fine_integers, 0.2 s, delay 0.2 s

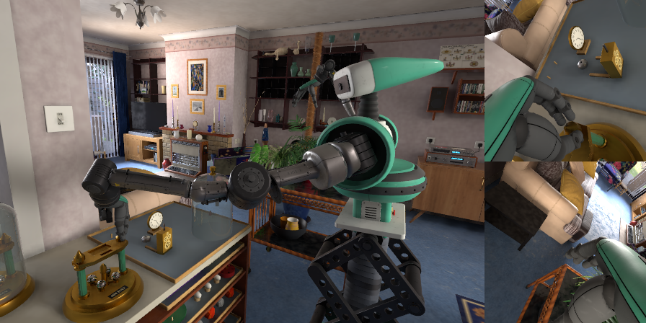R 380 -426 1322, -1 -1 -100, 100 -1 -1, 96, tips 15 -12 123, 21 106 124, 4 106 125, -13 107 122, -28 104 102. L 553 544 965, 1 -1 -100, -72 69 -1, 15, tips 21 -31 124, 23 -61 124, 6 -63 124, -10 -43 56, -22 -42 51. Base. Camera -65 957 1332, 49 -84 -22, -86 -51 4
37952,-42647,132230,22325,22053,-182,9600,1497,-1205,12306,2111,10565,12424,396,10633,12532,-1254,10669,12163,-2814,10436,10223,55322,54439,96510,-12314,28872,-141,1531,2143,-3148,12391,2289,-6089,12404,580,-6269,12443,-973,-4253,5589,-2194,-4200,5086,0,0,0

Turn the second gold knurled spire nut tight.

37984,-42628,132235,22324,22055,-181,9600,1492,-1200,12307,2113,10562,12425,393,10631,12533,-1256,10666,12164,-2815,10434,10224,55322,54580,96348,-12342,28871,-75,3302,1520,-2136,12394,2388,-6899,12500,580,-6969,12543,-973,-4053,6190,-2201,-3999,5432,-2,-4,-1
